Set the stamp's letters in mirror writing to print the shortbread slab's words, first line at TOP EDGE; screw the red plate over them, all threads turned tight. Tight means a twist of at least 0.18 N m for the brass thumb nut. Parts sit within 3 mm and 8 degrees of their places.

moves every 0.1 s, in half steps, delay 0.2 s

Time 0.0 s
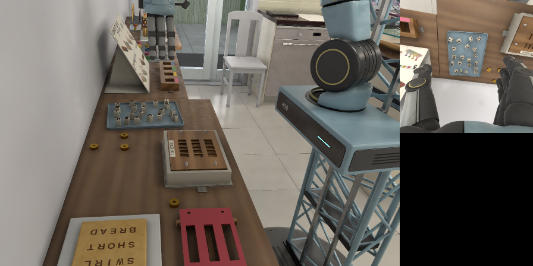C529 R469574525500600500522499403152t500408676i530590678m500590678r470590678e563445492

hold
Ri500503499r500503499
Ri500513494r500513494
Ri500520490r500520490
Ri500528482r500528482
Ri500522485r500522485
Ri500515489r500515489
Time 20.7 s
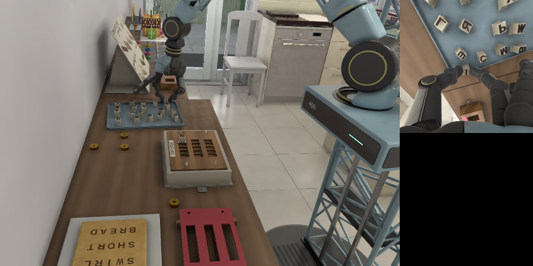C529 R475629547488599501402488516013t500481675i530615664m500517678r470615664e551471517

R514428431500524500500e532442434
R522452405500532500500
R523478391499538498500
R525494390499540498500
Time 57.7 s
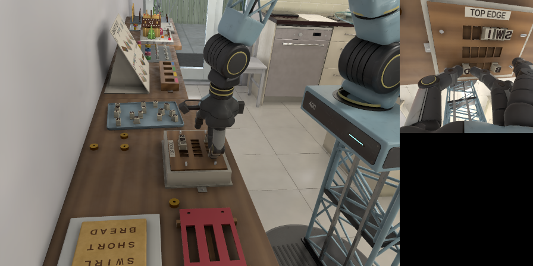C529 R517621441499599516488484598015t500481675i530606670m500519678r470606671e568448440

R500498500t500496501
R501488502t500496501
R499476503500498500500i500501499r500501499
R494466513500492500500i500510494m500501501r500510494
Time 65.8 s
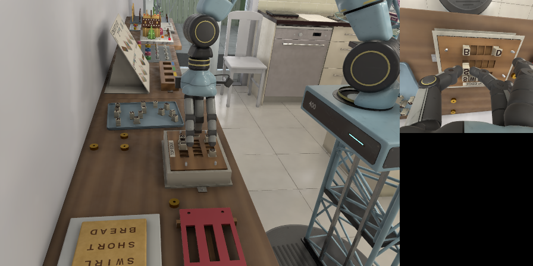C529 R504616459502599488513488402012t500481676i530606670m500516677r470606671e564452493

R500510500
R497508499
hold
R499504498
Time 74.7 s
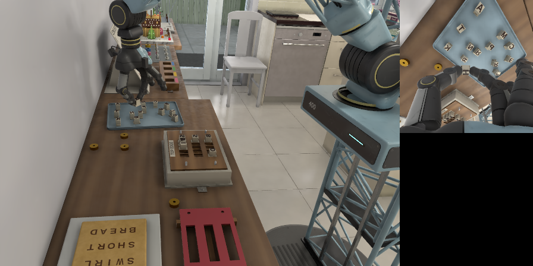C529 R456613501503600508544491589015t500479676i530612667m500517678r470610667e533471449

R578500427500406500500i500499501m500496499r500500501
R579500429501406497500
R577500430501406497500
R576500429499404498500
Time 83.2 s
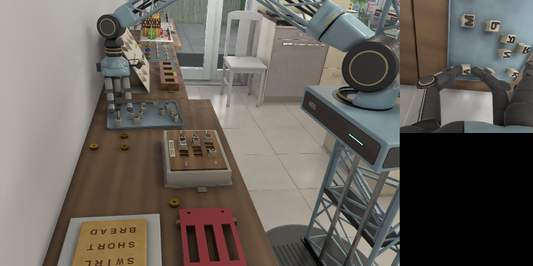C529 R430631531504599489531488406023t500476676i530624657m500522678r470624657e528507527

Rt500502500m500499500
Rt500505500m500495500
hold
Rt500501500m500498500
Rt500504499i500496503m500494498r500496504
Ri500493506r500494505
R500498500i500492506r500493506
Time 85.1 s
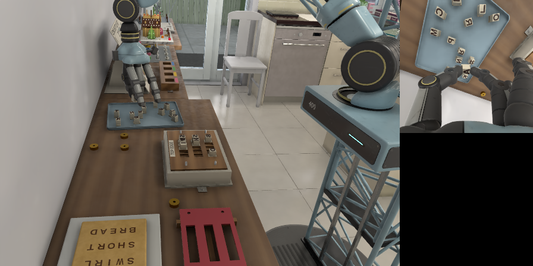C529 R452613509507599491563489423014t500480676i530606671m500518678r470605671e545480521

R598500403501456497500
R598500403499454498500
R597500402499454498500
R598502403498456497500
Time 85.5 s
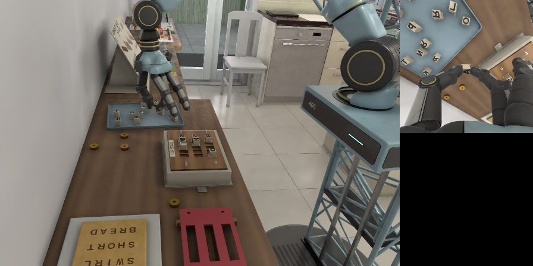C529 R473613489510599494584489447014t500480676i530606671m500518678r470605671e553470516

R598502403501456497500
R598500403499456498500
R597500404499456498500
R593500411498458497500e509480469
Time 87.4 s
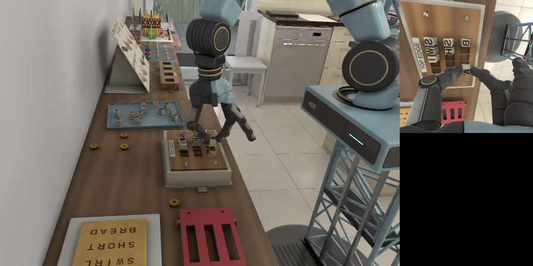C529 R516614446512599502598487513014t500480676i530606671m500518678r470605671e559457498

R497520499
R500516500
R500512500
R500510500
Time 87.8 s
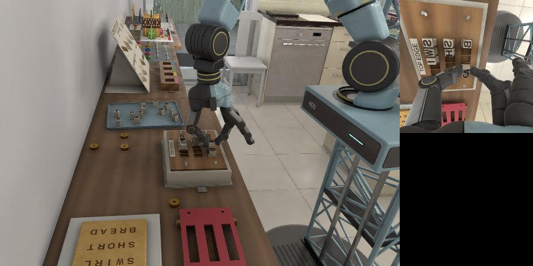C529 R516617446512599502598487513014t500480676i530606671m500518678r470605671e557458498

R499508498
R501506497
R502504499
hold
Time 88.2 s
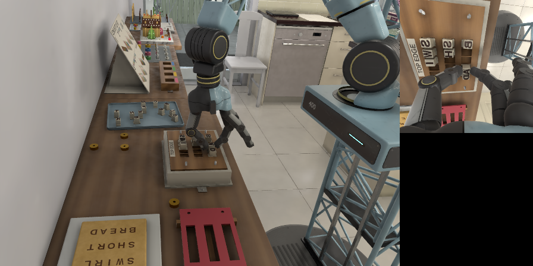C529 R516619446512599502598487513014t500480676i530606671m500518678r470605671e555459498

R500502500
hold
hold
hold
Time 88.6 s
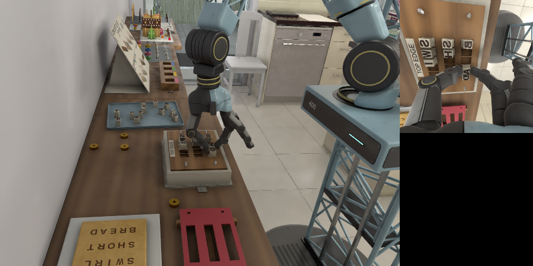C529 R516620446512599502598487513014t500480676i530606671m500518678r470605671e554460498

hold
R500502500t500502499m500498499
R500506500t500499500m500499500
Rm500501500
hold
R498502501t500498500m500501499
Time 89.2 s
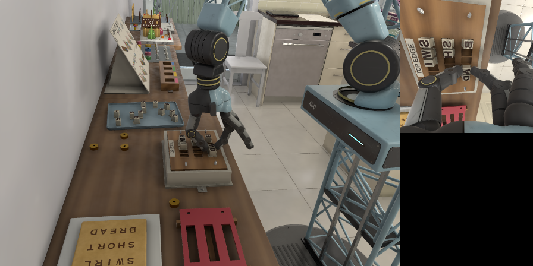C529 R516620446512599502598488513015t500480676i530606671m500518678r470605671e554460498

Rt500497500
R498500501m500501500
R500496500t500496501
R500488500
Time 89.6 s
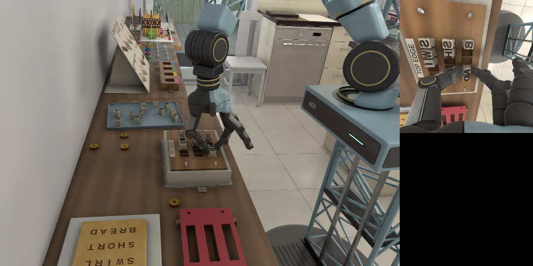C529 R516621446512599502598488513017t500480675i530606671m500520678r470605671e554460498

R501480502500502500500i500507496r500507496
R496470509500508500500i500512491r500513491
R489468521500518500500i500513490r500515490
R474478546500540500500i500510492r500512491
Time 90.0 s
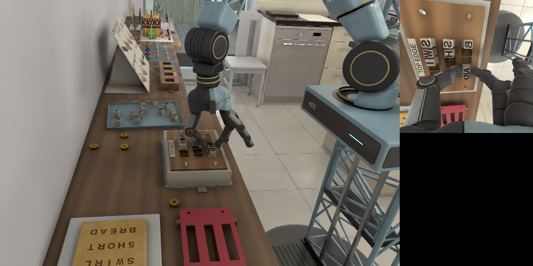C529 R516618446512599502598488513021t500477676i530608670m500521678r470606670e555459498

R460492573500560500500i500511491r500508494
R447498598500578500500i500509492r500504496
R439500609500590500500
R440500613500594500500r500502498
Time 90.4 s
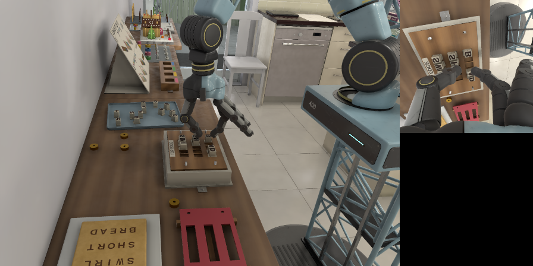C529 R511614455512599499598488487021t500477676i530620662m500521678r470622659e561456501

R440500613500594500500r500503497
R440498613501594502500r500503497
R439498612501594502500r500505496
R439500612501594502500r500503497
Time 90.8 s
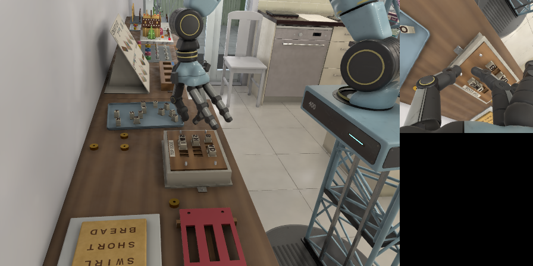C529 R498614478510599491569487429021t500477676i530624657m500521678r470621660e564458508

R440502613501594502500
R440512613501594502500r500505496
R439522609501592502500r500505496
R446540596503582501500
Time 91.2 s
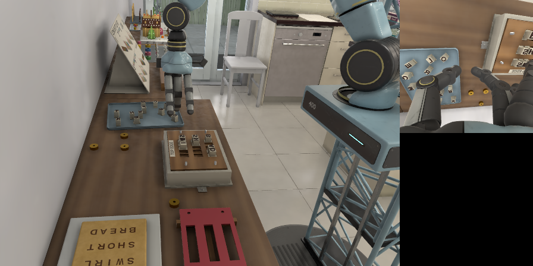C529 R486614501502599487508487401021t500477676i530625657m500521678r470620661e563460512

R456550578503568501500
R472542550503544501500
R485526525501522502500
R495510508501508502500
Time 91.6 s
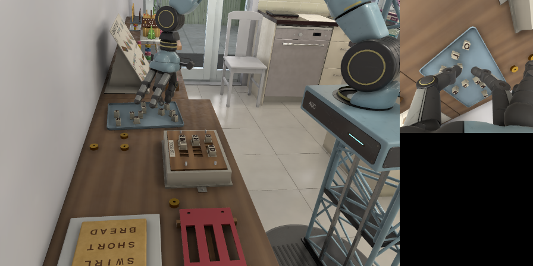C529 R475621522495599488450488414021t500476676i530625657m500521678r470624657e556467515

R500504500
hold
hold
hold
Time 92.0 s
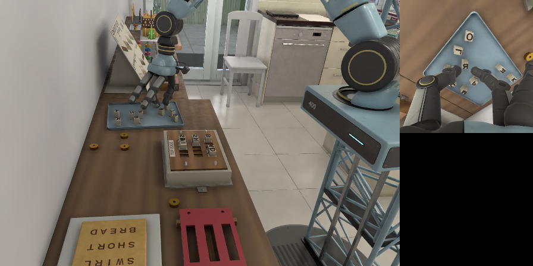C529 R473625525493599489441487420021t500476676i530625657m500521678r470625657e553470516

hold
hold
R500510500500498500500
R500520500500496500500
R500526500
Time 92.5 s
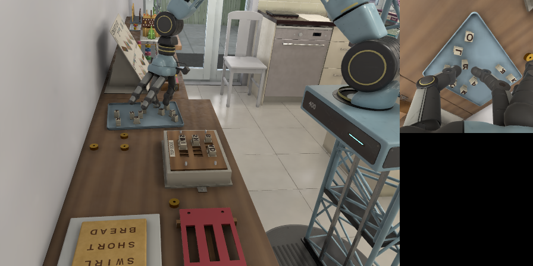C529 R473625525493599490442488420021t500476676i530625657m500521678r470625657e553470516

R500524500
R500518500
R500512500
R500506500
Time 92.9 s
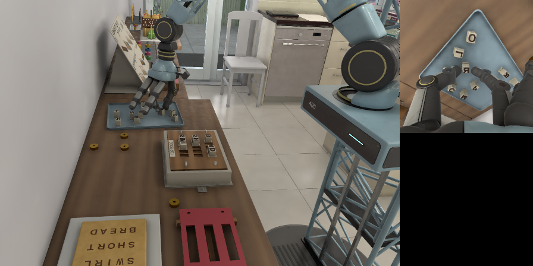C529 R473630525494599489443488419021t500476676i530625657m500521678r470625657e551472518

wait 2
Rt500502500m500499500
hold
Rt500503499i500498502m500495499r500498502
Rt500501500i500501500m500499500r500499500
hold
Rt500503499i500498502m500497499r500499501
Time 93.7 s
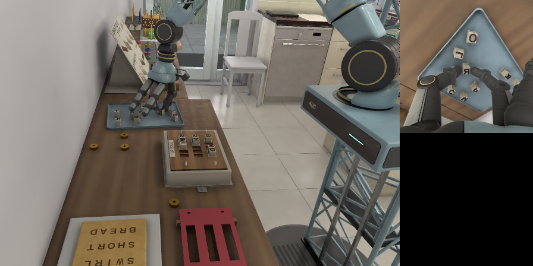C529 R473631525493599489443488419018t500478676i530624657m500520678r470625657e550473518

Rt500501500i500499500m500500501r500503497
Rm500499500
Rt500503499i500499500m500496498r500501499
Rt500504499i500498502m500494498r500498502
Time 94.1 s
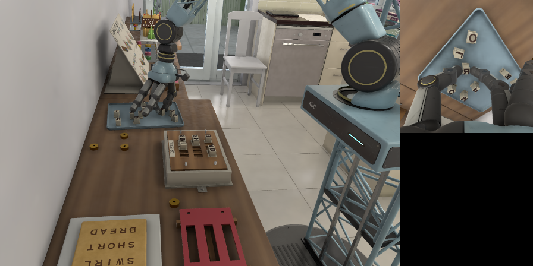C529 R473631525493599489443488419015t500479675i530623659m500518677r470621660e550473518

Ri500497502r500496503
R500488500i500498502m500496499r500496503
R501472497500502500500i500497502r500497502
R505444490500508500500i500495504
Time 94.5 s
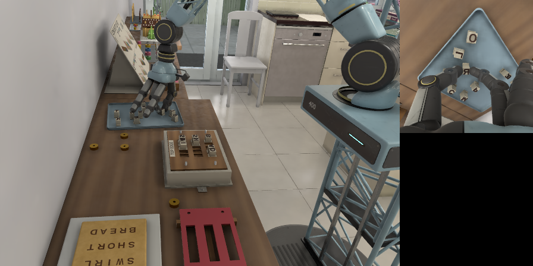C529 R473631525493599489443488419013t500480675i530618663m500516677r470618663e550473518

R511422475500520500500i500496503r500502499
R524422446500544500500
R534440421500566500500i500500499
R536468413500572500500
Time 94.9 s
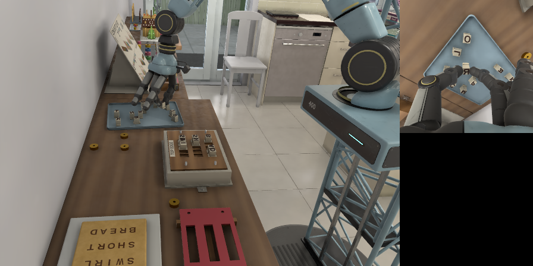C529 R474621523493599490438488423013t500481675i530614666m500516677r470611668e555466513

R533488419500566500500
R532500425499562498500r500499500
R530500430499558498500
R528500434499554498500r500498501
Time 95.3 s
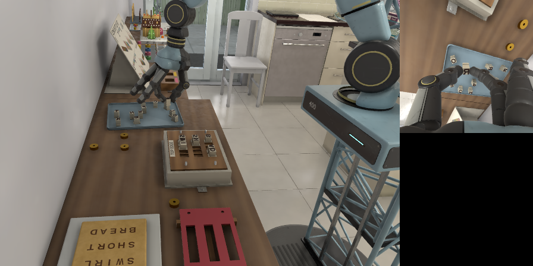C529 R480613507488599495409487460013t500481675i530608670m500516677r470614666e560454494

R527500437500552500500r500495503
R526500438502552499500r500494504e507486435
R526498438502552499500e512488446
R527500440499550498500e511490456
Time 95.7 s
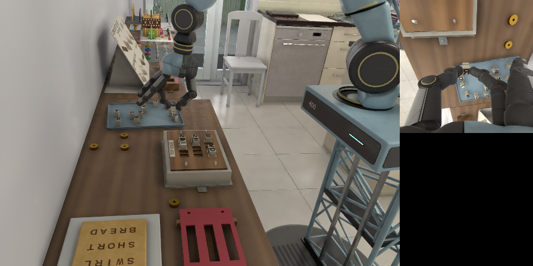C529 R486613493488599499401488499013t500481675i530608670m500516677r470611667e561450479

R527502440499550498500e511490461
R526500438500552500500e511492463
R526500438500552500500e511492463
R524500439500552500500e511494463
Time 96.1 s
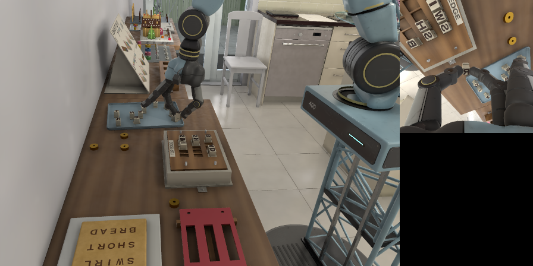C529 R492613481489599504407488535013t500481675i530608670m500516677r470607670e564448468

R524500439499552498500
R526500438499552498500
R527500437499552498500
R527500437500554500500
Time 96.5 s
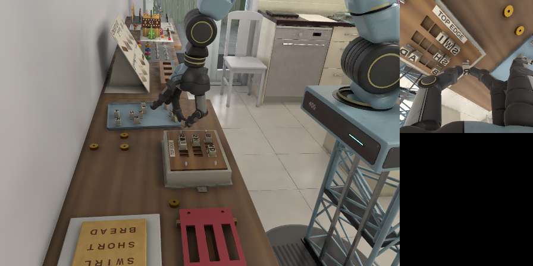C529 R497613468492599508427488567013t500481675i530608670m500516677r470606671e566447460

R526500435500554500500
R526502435500554500500
R527506437499554498500
R521508450499542498500
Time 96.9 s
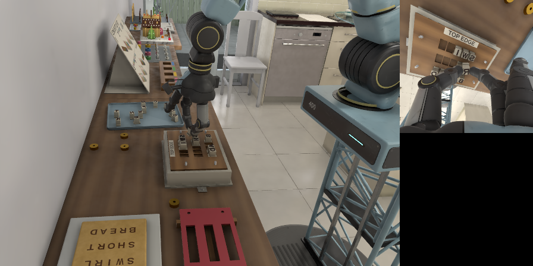C529 R502613455495599511457488590013t500481675i530608670m500516677r470606671e568446448

R511506472500524500500
R504504491
hold
hold
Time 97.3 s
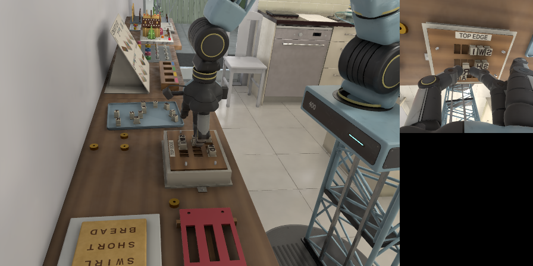C529 R506614445499599512486488598013t500481675i530608670m500516677r470606671e569447440

hold
hold
R500500500500502500500
hold
hold
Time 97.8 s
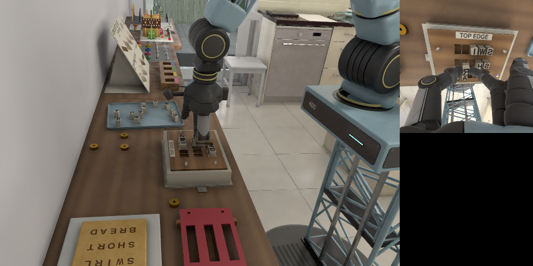C529 R507614445499599512486488598013t500481675i530608670m500516677r470606671e569447440

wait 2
R500510500
R498518501500502500500
R498520501
R500516500
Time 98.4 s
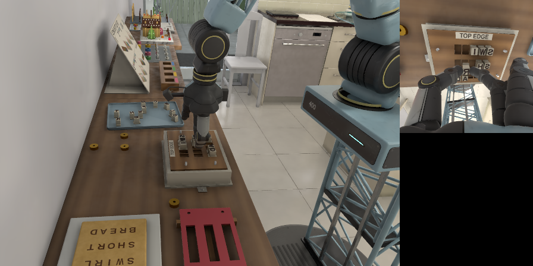C529 R507616444499599512487488598013t500481675i530608670m500516677r470606671e569447439

R500512500
R500510500
R501508502
R503506501
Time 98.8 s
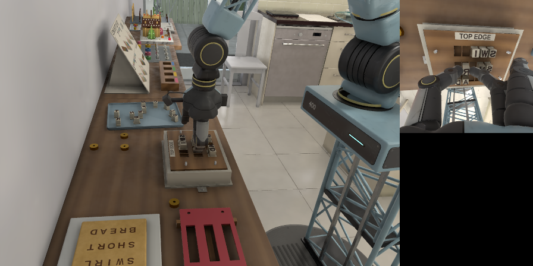C529 R506619445499599512488488599013t500481675i530608670m500516677r470606671e565449438

R503504501
R500504500
hold
hold
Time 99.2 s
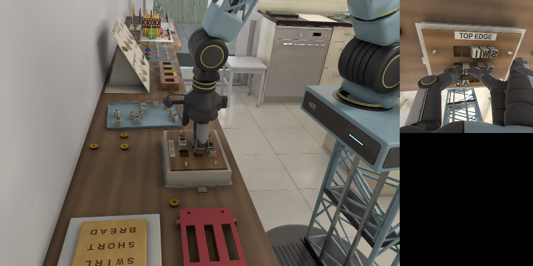C529 R507620445499599512488488599013t500481675i530608670m500516677r470606671e564450438

hold
hold
hold
R500504500t500502500i500503498m500498500
R500506500t500501500i500501500m500499500
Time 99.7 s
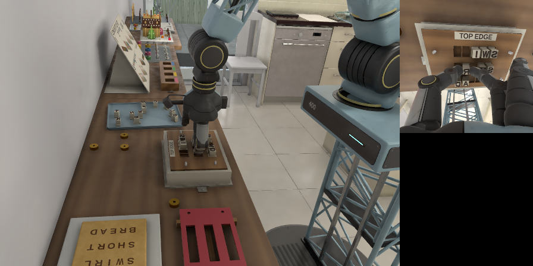C529 R507620445499599512488488599013t500481675i530608670m500516677r470606671e564450437

R499504498t500499500m500501500
hold
Rt500498500i500499500m500501500
Rt500498500i500501500m500501500
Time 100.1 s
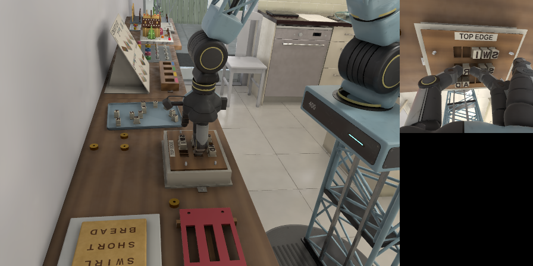C529 R507621444499599512488488599015t500480676i530608670m500518678r470606671e563450437

Rt500497500m500502500
R502496499t500498500i500501500
R502488499i500502499r500502499
R498478501500498500500t500499500i500507495m500502500r500508495
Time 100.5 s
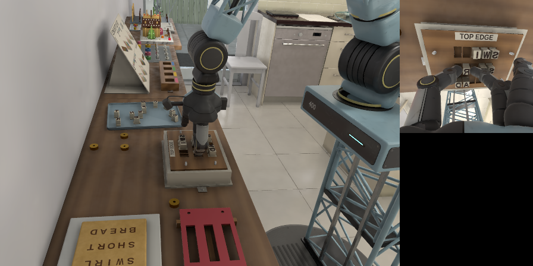C529 R507621444499599512488488599018t500478676i530609669m500519678r470606671e563450437

R492468507500492500500t500499500i500510493r500513491
R484466516500482500500i500511491r500513490
R467476534500460500500t500499500i500507494m500501500r500510492
R450490549500440500500i500507494r500506494
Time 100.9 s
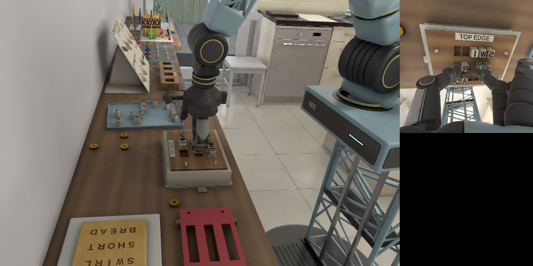C529 R506616445498599512484488598021t500477676i530616665m500521678r470616665e567448439

R442500556500432500500r500504497
R444500555500434500500
R448498553500436500500r500502499
R447498551500438500500i500501499e476508568
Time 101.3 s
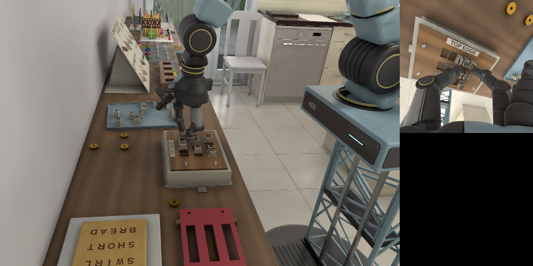C529 R496614455494599510446488583022t500476676i530623658m500522678r470624658e565448448

R448500553501440502500e475510571
R448500553501440502500e478512572
R448500550500438500500r500502498e480516571
R449500552500438500500r500502498e482518574
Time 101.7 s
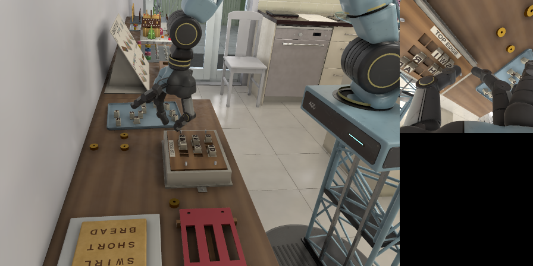C529 R485614465490599507415488551022t500476676i530624657m500522678r470623658e559450461

R449500552498438501500
R446498554498438501500
R444500555500434500500r500503497
R441500557501432502500
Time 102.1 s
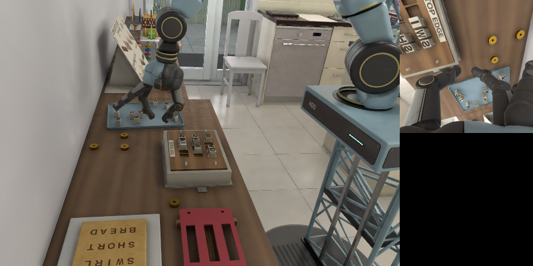C529 R474614476489599501401489509022t500476676i530625657m500522678r470623659e555454477

R437500559501428502500
R435500563500424500500
R433502566500422500500
R431502567498420501500
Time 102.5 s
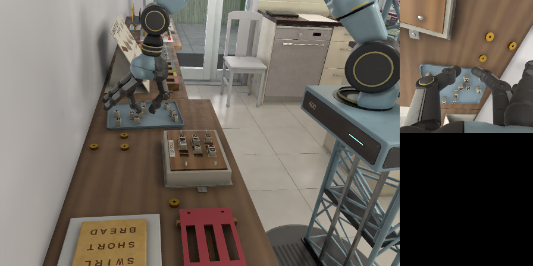C529 R461614488489599496409489459023t500476676i530625657m500522678r470623659e551461494

R428502567498418501500
R428512567500416500500e467590592
R430524566500418500500
R435538563500424500500
